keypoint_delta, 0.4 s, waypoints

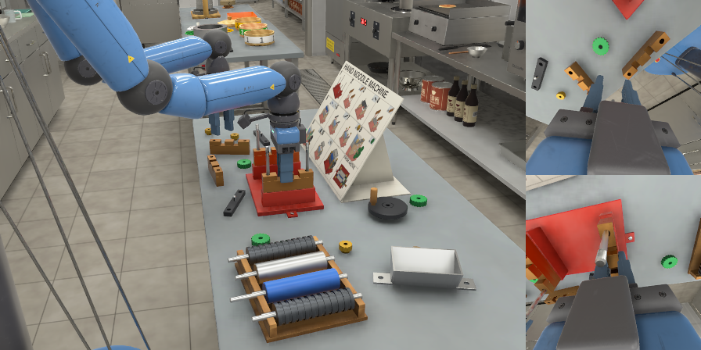R 33 514 1098, 0 100 0, 16 0 -99, 19. L -127 485 1347, 0 100 0, -73 0 -68, 36. Base. Camera 600, -2 42 91, 100 4 0

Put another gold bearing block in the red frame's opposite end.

R500499500496501516503501481 L499500501 B500500500
